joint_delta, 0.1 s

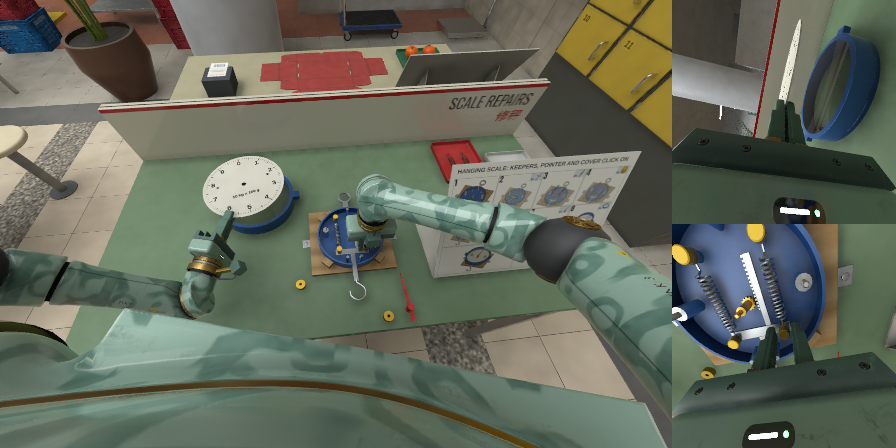R joints 62 12 -90 81 88 -94 85, 419 -20 45, 0 0 -100, 26 -97 0, 21. L joints 40 61 -109 106 -40 -99 78, 403 329 122, 100 1 1, 1 -1 -100, 2. Torso joints 411. Base. Head 9 58. Camera 111 12 633, 52 9 -85, 16 -99 0

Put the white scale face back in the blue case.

R501501500502501498502500 L498498501496498497503498 B500500500 E500500
